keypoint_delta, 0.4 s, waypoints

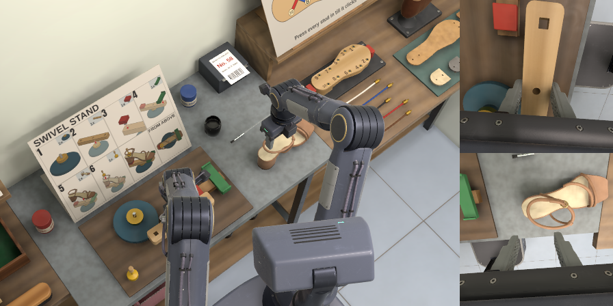R 200 1611 924, 0 100 0, 78 0 62, 52. L -67 1706 721, 0 100 0, 62 0 -79, 40. Base. Camera 2590, 4 88 48, 100 -4 0

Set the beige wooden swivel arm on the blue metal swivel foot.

R500500500499500500499500500 L425478509474500527529500471 B500500500
